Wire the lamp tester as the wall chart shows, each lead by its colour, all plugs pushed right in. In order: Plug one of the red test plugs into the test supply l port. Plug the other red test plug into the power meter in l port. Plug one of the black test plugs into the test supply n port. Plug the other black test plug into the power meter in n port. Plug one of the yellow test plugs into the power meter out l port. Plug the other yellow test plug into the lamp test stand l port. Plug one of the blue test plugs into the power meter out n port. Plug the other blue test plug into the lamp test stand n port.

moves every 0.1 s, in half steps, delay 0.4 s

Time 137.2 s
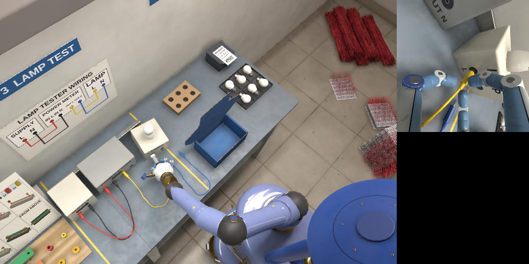C564 R475851383465558574547443567021t500481633i516509633m484510632e545767292

R502500501503500499500t500504500i498499500m504498500
Rt500504500i500500499m504498500
R500500500500500500500t500504500i500501499m504498500
Rt500505500m504498500
R499496502t500503498i494497497m504497497
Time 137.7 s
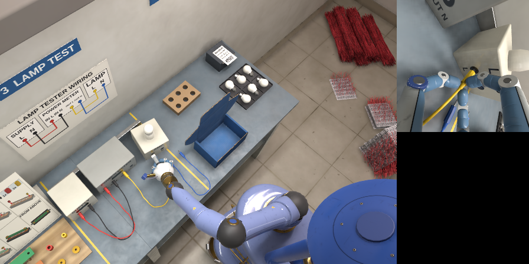C564 R476852383465557574547442567011t500487633i513507633m488507632e545769290

R498494503t500510492i485491490m513492489
R497494508t500516486i479487481m521487479
R494498510t500517486i478487480m522487478
R490500515i482489484
R490498520i483490486
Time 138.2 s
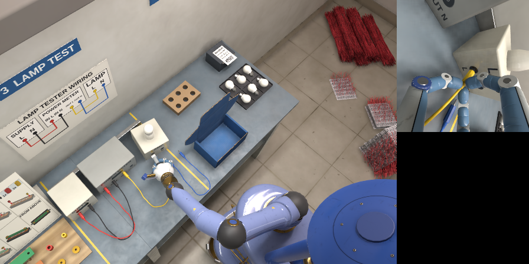C564 R476851383465557574547442567005t500491632i510506631m491505632e545769290

R490496522
R492498516
R494496513i484491487
R500498507t500511491i490494492m516491486
R504500500t500498498i503501501m502499496
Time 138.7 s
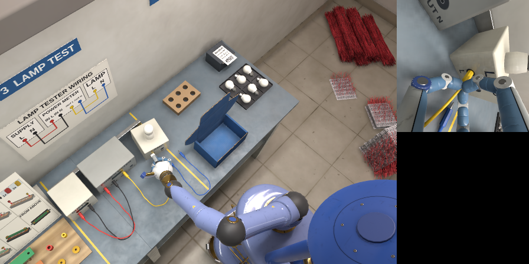C564 R474851385465558574547442567001t500491632i505503627m491505632e544768293

R507500497t500489500i512507504m492505500
R506500494t500488501i514508505m490506501
R506498490t500490501i511507504m490506502
R509496489t500497501i504503502m495503501
hold
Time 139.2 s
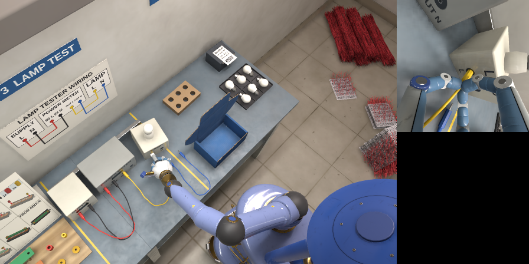C564 R475851385465557574547442567006t500487631i508504629m491506630e544769292

Rt500501500
R500500500
Rm501500500
hold
hold
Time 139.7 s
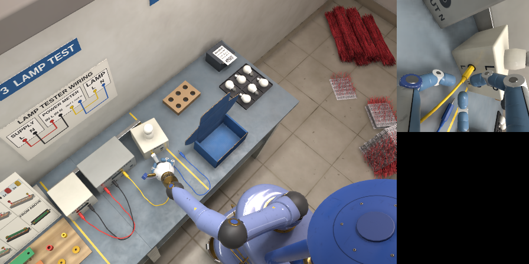C564 R476850383465557574547442567027t500479633i518511633m481511632e546768290

R493504507t500505500i496497500m504497500
R489506514
R491504511t500504500i495497500m504497500
Rt500504500i495497500m504498500
Rt500504500i495497500m504498500
Rt500504500i495497500m504498500
Rt500504500i500500499m504497500
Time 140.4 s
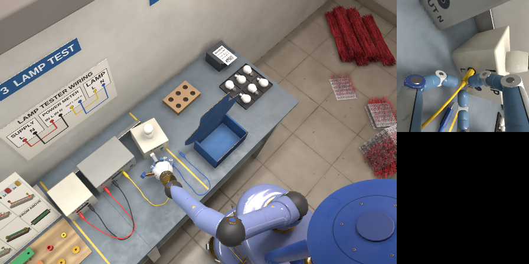C564 R474851385465557574547442567017t500483633i514508633m485508632e544769292

R499500502t500505500m504497500
R498500503t500499500m504497500
R498498506t500503497i493496496m505497496
Rt500510492i484491489m513492488
R497498505t500517487i478488481m520489479
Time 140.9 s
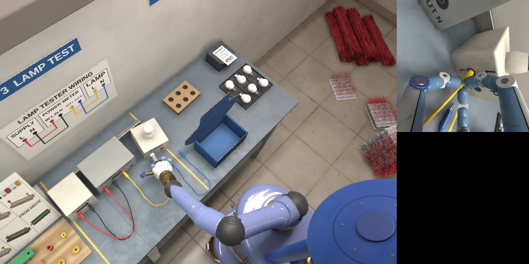C564 R474851385465557574547442567007t500489633i511506633m491505633e544769292

R495498508t500517487i479488481m521488479
R491498513t500518486i479488481m522488478
Ri483490485
Rt500517487m522488479
R500500504t500511491i490494492m516492486
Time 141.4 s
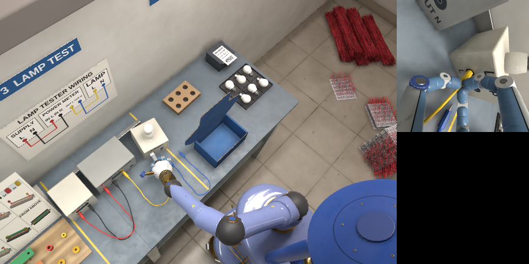C564 R474851386465557574547442567001t500490632i505503628m491504632e544769293

R503500499t500499498i503502500m502500496
R506500499t500490501i513508504m492506500
R508500495t500489502i514509505m490507501
R509498489t500490502i511506504m490506503
R508498488t500497500m495502501
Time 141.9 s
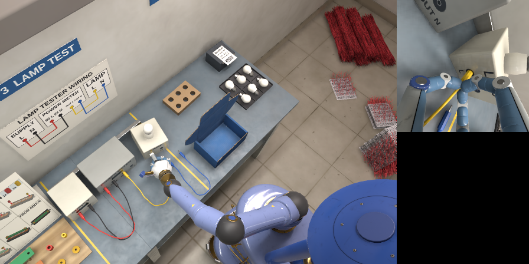C564 R474850386465557574547442567001t500489632i505502628m491504632e544769293

R504498493i501501500m499500500
hold
Rt500501500
hold
hold
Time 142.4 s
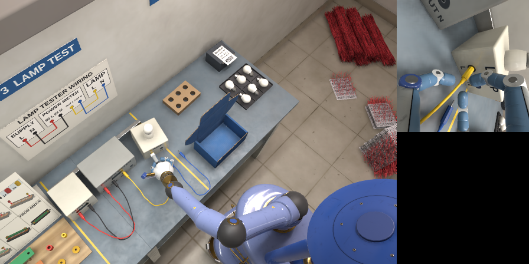C564 R476850384465557574547442567027t500478633i518510633m481510633e545768290

hold
R510486488497498501500
R521474478493496500500
R543470478478492498500
R562476481461486494500
R574484485454482494500
R571486486457482494500
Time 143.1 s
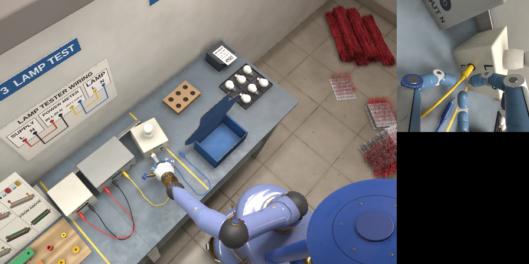C564 R478847381464559572546444569026t500479633i518511632m482510632e548764290

R558486487472488496500
R547490490485494498500
R529500492
hold
hold
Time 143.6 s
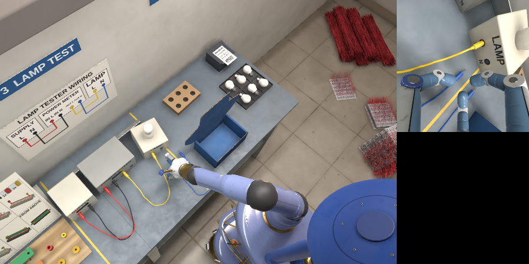C564 R495843376459580543533469589026t500479633i518511632m482510632e568735317

hold
R492516512500498500500
R483534520
R478544524500496500500
R479546525500496500500
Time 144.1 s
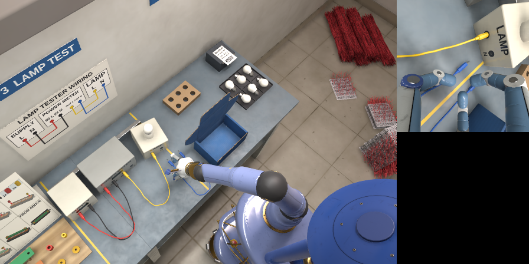C564 R499843375459582540532471590026t500479633i518511632m482510632e572733320

R482542521
R486536515500498500500
R491526511
R496518507
R499510502
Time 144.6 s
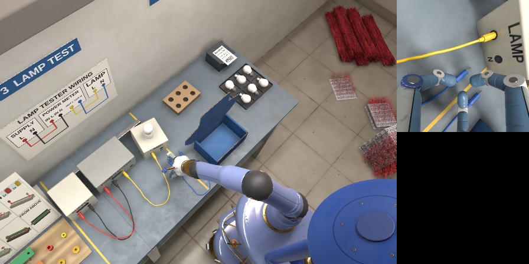C564 R493855381459582539530471591026t500479633i518511632m482510632e560741323

hold
hold
Rt500502500i498498500m502498500
R501506503t500508500i493496500m507496500
R501506503t500501500i499499500m500499500
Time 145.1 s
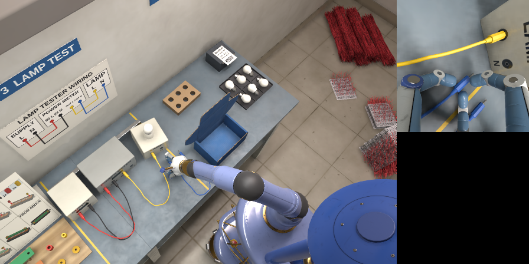C564 R492859382458582539529472591025t500480632i518511632m482511632e556744323

Rt500503499i496498498m503497498
Rt500504498i494496496m506495496
Rt500505497i492495495m507495496
Rt500504498i495497497
R501504503t500505498i497498499
Ri499499500m504495497
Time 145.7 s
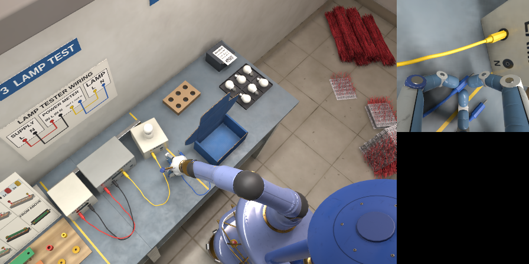C564 R492859382458582539529472591015t500484631i513508631m487509631e556744324

R501504503t500505498i499500501
hold
R501496503
R501486503t500505497m505494496
R500474500t500504497i501500501m504494496
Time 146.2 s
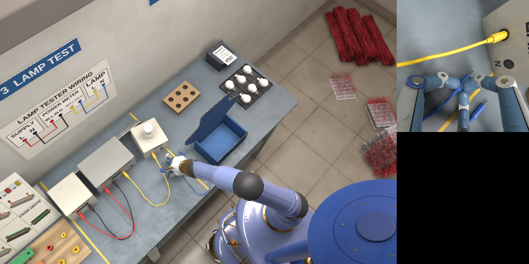C564 R492859382458582538529472591008t500486632i508504628m489508631e556744323

R501468498t500503498i502501502m502495497
R500464500
R500464500m502494497
R502476501
hold
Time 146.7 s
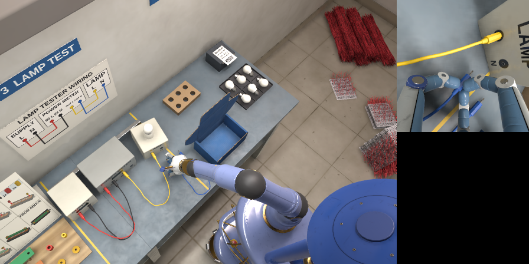C564 R492855382458582539529471591008t500486632i508504629m489508631e560741325

hold
hold
Ri500500499m503495497
hold
hold
